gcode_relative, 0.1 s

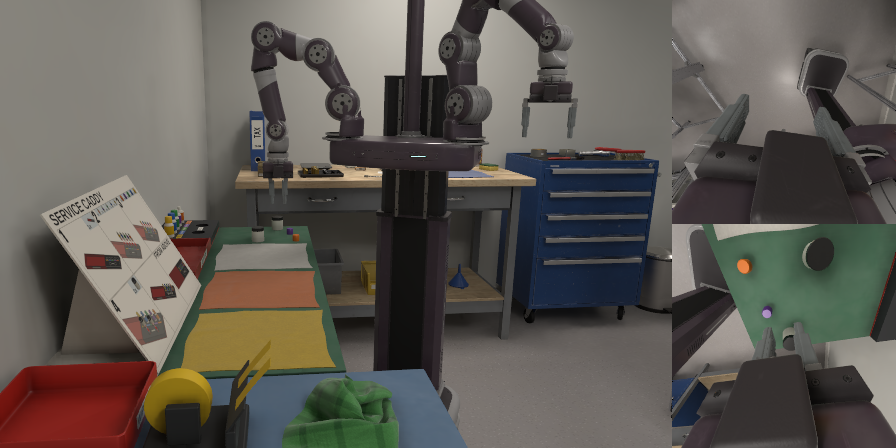R 123 -385 114, 0 0 -100, 47 -88 0, 29. L 201 403 355, 0 1 -100, -1 -100 -1, 94. Base. Camera 1664 392 431, -91 -34 -22, -35 94 1

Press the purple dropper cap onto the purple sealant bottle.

T1 G91 G1 X-4.7 Y8.0 Z-6.5
